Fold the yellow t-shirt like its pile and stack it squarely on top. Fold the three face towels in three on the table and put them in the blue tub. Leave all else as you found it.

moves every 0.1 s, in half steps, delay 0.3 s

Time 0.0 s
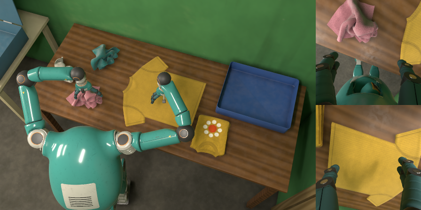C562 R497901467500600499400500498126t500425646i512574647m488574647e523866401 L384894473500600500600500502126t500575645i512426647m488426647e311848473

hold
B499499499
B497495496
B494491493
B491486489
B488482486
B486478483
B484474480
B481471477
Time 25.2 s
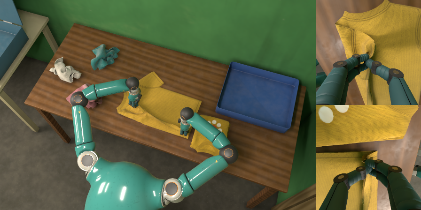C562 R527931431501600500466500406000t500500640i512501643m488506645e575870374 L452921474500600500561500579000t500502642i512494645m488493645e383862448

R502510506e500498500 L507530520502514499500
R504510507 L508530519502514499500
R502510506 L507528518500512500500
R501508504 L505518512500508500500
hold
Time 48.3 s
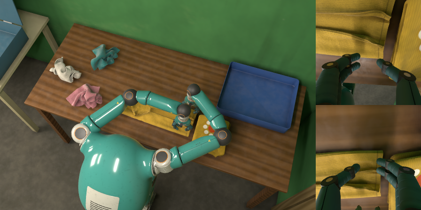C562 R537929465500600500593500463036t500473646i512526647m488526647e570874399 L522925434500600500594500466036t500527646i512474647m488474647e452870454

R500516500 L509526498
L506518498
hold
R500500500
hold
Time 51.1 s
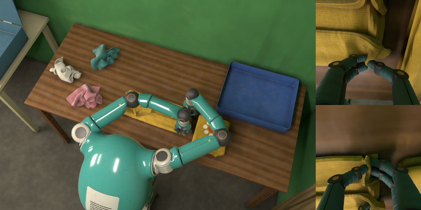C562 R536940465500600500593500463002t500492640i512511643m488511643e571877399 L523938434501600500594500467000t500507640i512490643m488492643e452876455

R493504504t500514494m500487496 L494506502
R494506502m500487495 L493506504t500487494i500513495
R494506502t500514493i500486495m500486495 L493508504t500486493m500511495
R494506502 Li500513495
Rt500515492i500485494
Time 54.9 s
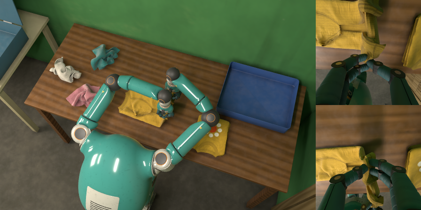C562 R507903476500600500593500463001t500492642i512510645m488509645e554862422 L495901445501600500594499467000t500505642i512491645m488496644e428856472

R425506529 L425504529
R425510529 L425508529
R427516528 L428516530
R430530526 L431528527
R434540524 L435538526e430522520
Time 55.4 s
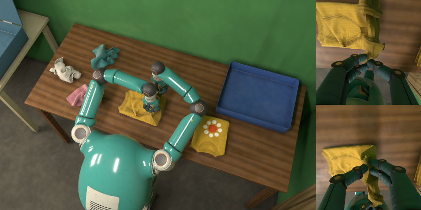C562 R487900484500600500593500463001t500492642i512510645m488509645e539860434 L475899452501600501594500467000t500505642i512491645m488496644e409855481

R435542526 L435540526e431520514
R441544524 L440544525e434524512
R449550520 L447550521
R455554518 L455554518
R455554518 L456554516
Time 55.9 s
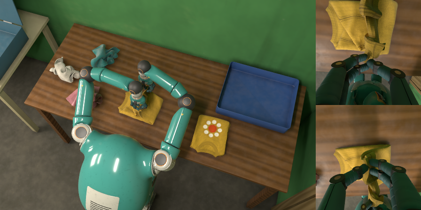C562 R469908491500600500593500463001t500492642i512510645m488509645e524863443 L457906459500600501594500467000t500505642i512491645m488496644e389860487

R460550515 L460550515
R469544513 L469542513
R477540509 L478538511
R480538507 L479538510
R484530506 L482530507
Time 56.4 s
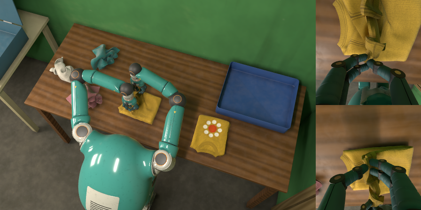C562 R456922496500600500593500463001t500492642i512510645m488509645e513870449 L444920464500600500594500467000t500505642i512491645m488496644e375868489

L491514502
R498502501
hold
hold
R497508500 L498508501
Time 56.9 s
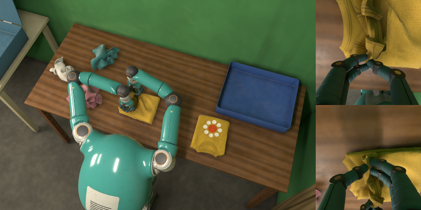C562 R451930498500600500593500463001t500492642i512510645m488509645e509874451 L439928466500600500594500467000t500505642i512491645m488496644e369873489

R494518500 L497518503
R493522501 L495522504
R494520502t500516491 L493520504
R493512504t500509495i500491496m500492496 L491512505t500492496i500509496m500505497
R490506503t500495501i500504500m500504500 L488506505t500507501i500496500m500492501e486498496
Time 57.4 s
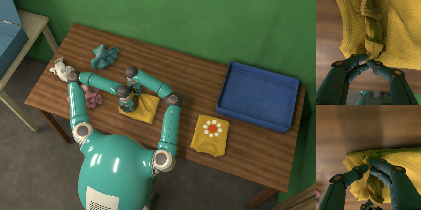C562 R451932498500600500593500463001t500492642i512510645m488509645e509875451 L439930466500600500594500467000t500505642i512491645m488496644e369874489

R487502503t500486503i500512502m500513502 L488502505t500517503i500487501m500483502e483494496
R486502502t500484503i500514502m500514502 L488500505t500520503i500486501m500481502
R487500503t500487502 L490500506t500518503m500486502
R487502503t500494500i500505500 L488502508t500513502m500494501
R487500503t500499500i500502500m500502500 L488502508i500499500
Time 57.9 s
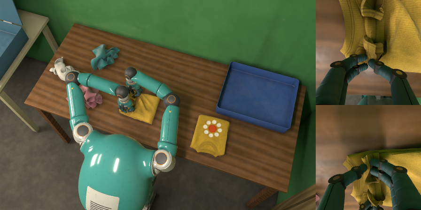C562 R448935498500600500593500463015t500484644i512516646m488516646e506876452 L436933468500600501594500467012t500515644i512484646m488486645e365875488

R487502503 L487502506
R484502506 L484502506t500496499i500502499m500503499
R478502505 L481502508t500489497i500506498m500507498
R475500505 L478500511t500483495i500510497m500510497
R477500507 L478500511t500485495i500510497m500510497
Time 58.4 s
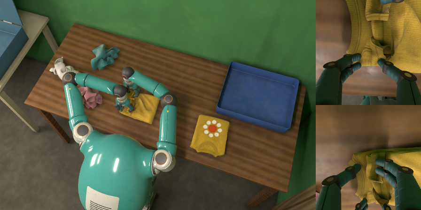C562 R445935499500600500593500463031t500476645i512523647m488523647e503877452 L433933469500600500594500467036t500530646i512477647m488477647e362875488

R478502505 L478500508t500503502i500495502m500495502
R478502505 L479500510
R477500507 L479500510
R477500507 L478502511t500504501
R477500507 L477502509i500499500m500498500
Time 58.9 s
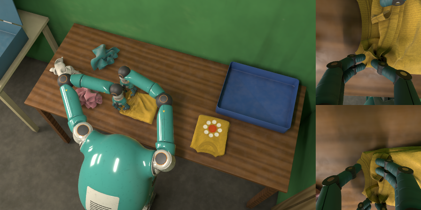C562 R439935501500600500593500463030t500476645i512523647m488523646e496877453 L427933472500600501594500467012t500515642i512485644m488486644e355875485

R477500507 L478500508
R477500507 L479500510
R478498505 L479498510
R485482505 L485480507
R494462502 L493462501
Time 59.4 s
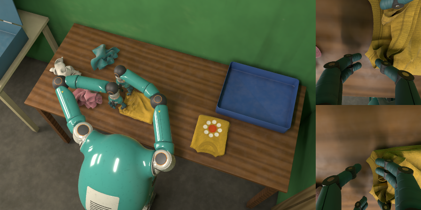C562 R433935503500600500593500463030t500476645i512523647m488523646e488878452 L422934474500600501594500467029t500524645i512477647m488477647e348875482

R497452500 L497452500
R497450500 L496452498e498474491
R496450501 L494452500
R496456501 L496454501
R497472500 L497472500
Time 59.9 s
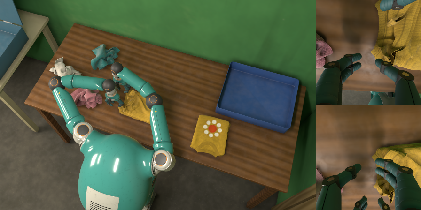C562 R429929504500600500593500463030t500476645i512523647m488523646e482875451 L418927475500600501594500467030t500524645i512477647m488477647e345872479

hold
L500500500
hold
R506500498t500498500i500502500m500502500 L506500498t500502500i500498500m500498500
R533502490500500503500 L535502486500500503500
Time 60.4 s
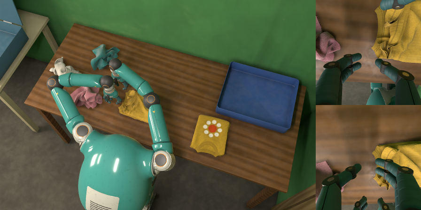C562 R429920504500600500593500463030t500476645i512523647m488523646e479870450 L417918475500600501594500467030t500524645i512477647m488477647e344868478

R567502480502500506500 L567504474502500506500t500502500
R587504476502500509500 L585506467502500509500
R588504470502500509500e625496493 L586504466502500509500e615490536
R582504470502500509500 L582504467504500507500e614484523
R582504470502500509500 L581504465504500507500
R583504471502498509500 L582504464504500507500
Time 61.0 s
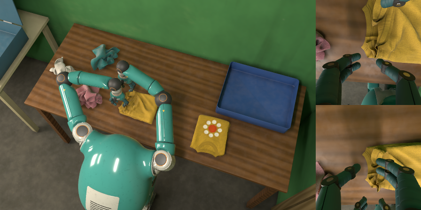C562 R443920499495600502593505463034t500474645i512525647m488525647e505870451 L431919470495600501594505467034t500526645i512475647m488475647e366867487

R583504474502498509500 L584504466504500507500
R583504474501500507500 L582506467504500507500
R582504473501500507500 L582504467504500507500
R582504473502500509500 L582504467502500509500
R579506472502500506500 L578508468502500506500e593496471
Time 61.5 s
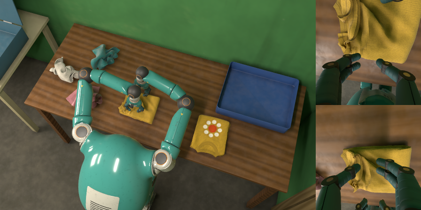C562 R465922491487599505592513464034t500474645i512525647m488525647e533872442 L454920461487599505593513467034t500526645i512475647m488475647e397865488

R560518481501500504500 L557520475e563502478
R536532487 L534532484500500500500
R526542491 L522540489
R523538493 L519538489
R517524496 L513524491
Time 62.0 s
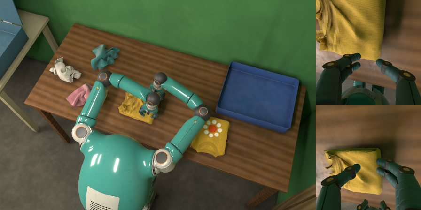C562 R483923485482598507591519464034t500474645i512525647m488525647e548875432 L472922454482598507593519468034t500526645i512475647m488475647e416865482

R506508498
hold
L498500501
hold
R497508503e497498503 L498508501
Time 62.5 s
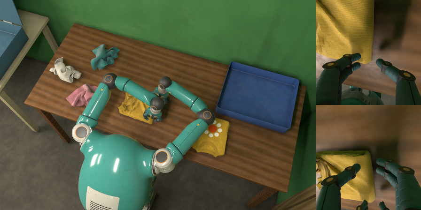C562 R488931483482598506591519464034t500474645i512525647m488525647e552879429 L476930452482598506593519467034t500526645i512475647m488475647e421869481

R493516504e497498503 L497516503
R490520503e494506508 L495520504
R491520502 L494520502e494508505
R491520502 L494518502e497504503
R491516505 L497516503
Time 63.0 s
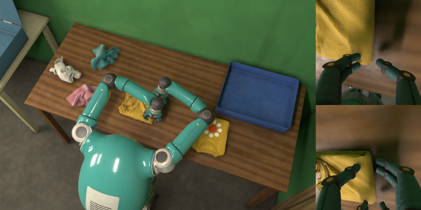C562 R487933484482598506591519464034t500474645i512525647m488525647e552879430 L475931452482598506593519467034t500526645i512475647m488475647e421870482

R491526502 L494524502
R493518504 L495518504
R494512502 L497514503
Li500499500
hold
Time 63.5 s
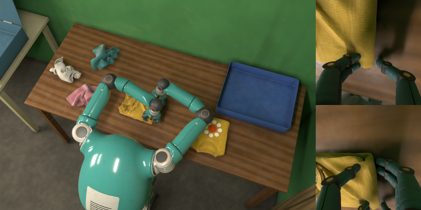C562 R484938484482598506591519464034t500474645i512525647m488525647e550881431 L474936453482598506593519467034t500526645i512475647m488475647e420872483

Lt500502501
Rt500502500i500498500m500498500 Lt500500501i500502500m500502500
Rt500505499i500497499m500497499 L494508502501500504500t500498500m500504499
R496506501501500504500t500512497i500491498m500491498 L494508502502500506500t500492498i500506499m500508498
R494506502502500506500t500519493i500485496m500485496 L493510504504500507500t500485495i500511497m500512496
R497504503502500506500t500522491i500483495m500483495 L494508502504500507500t500478492i500517494m500518494
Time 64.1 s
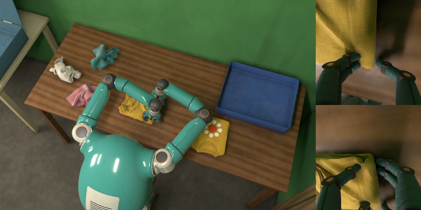C562 R484939485482598506591519464032t500475645i512525646m488525646e550881432 L474937453483598506593518467032t500525645i512475646m488475647e419873483

R497502503502500506500t500517493i500485496m500485496 L496504501501500507500t500481492i500517494m500516494
R496500501501500507500t500511496 L497502500501500507500t500487495i500515496m500513496
R496500501502500509500t500509497i500491498m500491498 L497504503502500509500
R497502503502500509500t500510496i500491497m500490497 L496504501502500509500i500512497m500510497
R497502503503500510500t500512495i500489496m500489496 L496504501503502510500t500488495i500512496m500511496
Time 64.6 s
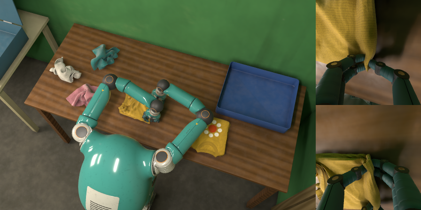C562 R483939485477597508590524464004t500491640i512512643m488512643e551883431 L473938453477597508592524468003t500508640i512487643m488489643e421873482

R497502503503500510500t500514494i500488496m500488496 L494504502503502510500i500512496m500511496
R498502501504500507500t500515493i500487495m500487495 L496504501504500507500t500487494i500513495m500511496
R498502501501500504500m500486495 L497504500502500506500t500487494m500512496
Rt500516492i500486494 Lt500486494
Li500514495m500512495
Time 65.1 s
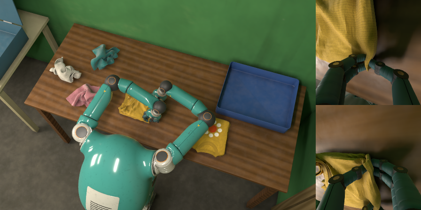C562 R482939485469595511588532465004t500491642i512511644m488512644e553885429 L472938454470595511589532468002t500508641i512488644m488491644e424872481

Lm500512495
Rm500485494 Lt500485493m500513495
Li500515494
hold
Lt500484492m500514494
Li500516494
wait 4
R498498501 L498502501
R498486501500500497500 L497490503497500497500
R497474503499500493500 L497476503496500493500
R497466503498500491500 L496468501497500490500t500483491m500514493
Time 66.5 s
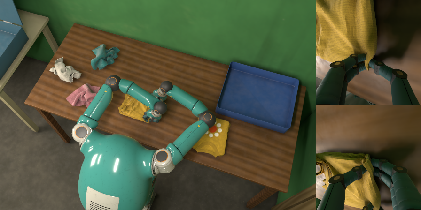C562 R481939486468594511588534465003t500491642i512511644m488512645e554885428 L471938454468594512589534469001t500508642i512489645m488491645e425872480

R496464501496500493500 L496464501498500491500
R497464500496500493500 L496464501496500493500i500516493
R496464501497500490500 L496462501496500493500
R493456504497500490500 L493456504495500491500
R488446505497498490500t500517492 L488446505497500490500
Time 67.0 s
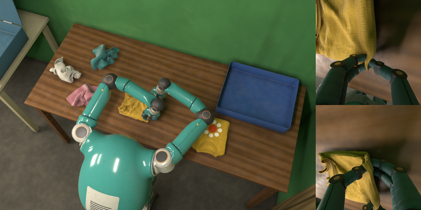C562 R481933486473596509589529465003t500491642i512511644m488511645e551881430 L471932454474596510591528468001t500508642i512489645m488491645e421869481

R487442506497498490500 L485442505497500490500
R485442505497498490500i500486494 L485442505495500491500
R487442503497500490500t500517491i500485494m500484493 L487442506495500491500
R485442505497500490500 L487442506498500491500
R485442505497498490500 L485442505498500491500e466468497
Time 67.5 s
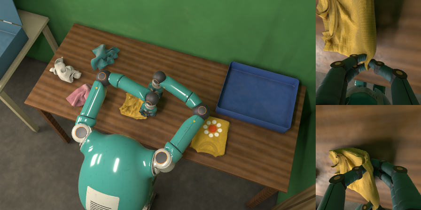C562 R479920487482598506592519465003t500491643i512511645m488512645e545873435 L468919455482598507593519467001t500508642i512489645m488492645e413863483

R487442506497498490500 L487442503495500491500
R488442505498498491500 L488442505496500493500
R490444503 L488444505499500496500m500514494
R490442503499500496500 L490442503499500496500
R490442503498500494500 L490442503499500496500
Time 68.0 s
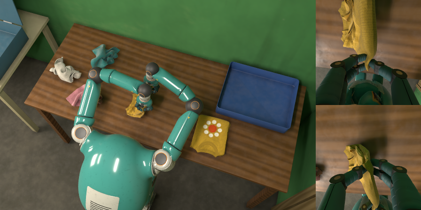C562 R475904488491600503593510465003t500491643i512511645m488512645e535863438 L465903456491600503594510467001t500508643i512490645m488492645e404856483

R488442502i500484493 L488442505497500497500
R488444502499498496500e463462497 L488442505497500497500
R490444503499498496500e461452491 L490444503499500496500
R490442503499500496500e458450488 L490442503499500496500m500514493
R488440502499500496500e455462494 L488442505499500496500
